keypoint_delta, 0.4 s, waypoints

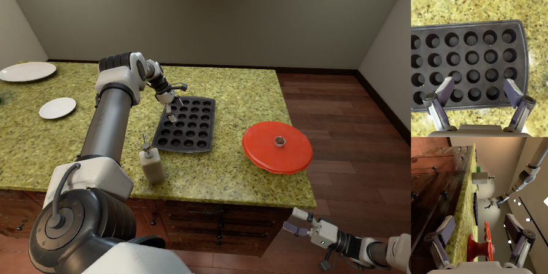R 267 677 277, -89 0 46, 0 -100 0, 96. L -127 629 743, 37 93 -6, -18 1 -98, 96. Camera 738, 0 73 69, 100 0 0

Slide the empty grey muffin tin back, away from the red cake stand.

R501500500499501500500501500 L496496502500500499500500499
